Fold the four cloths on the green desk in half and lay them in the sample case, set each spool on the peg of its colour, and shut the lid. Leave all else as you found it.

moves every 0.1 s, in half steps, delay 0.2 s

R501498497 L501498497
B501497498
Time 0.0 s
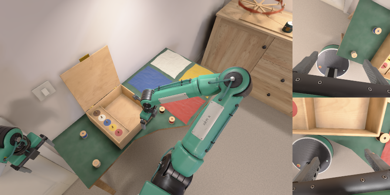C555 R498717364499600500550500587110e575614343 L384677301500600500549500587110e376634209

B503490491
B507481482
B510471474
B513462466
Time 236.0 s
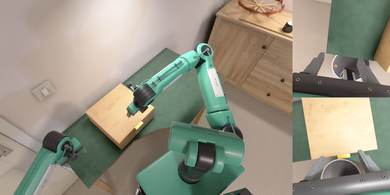C555 R479687364474594523567500574080e564640411 L410706307500600500567500574080e382670222

hold
hold
hold
hold
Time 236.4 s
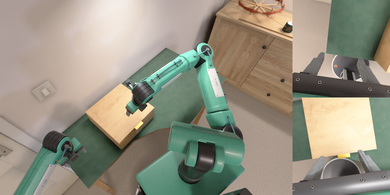C555 R478686364475594523567500574080e564640411 L410706307500600500567500574080e382670222

hold
hold
hold
hold
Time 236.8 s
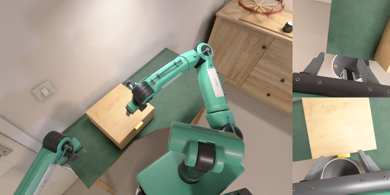C555 R478686364475594523567500574080e564640411 L410706307500600500567500574080e382670222

hold
hold
hold
hold
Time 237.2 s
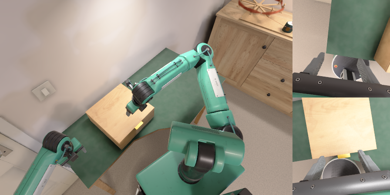C555 R478686364475594523567500574080e564640411 L410706307500600500567500574080e382670222

done
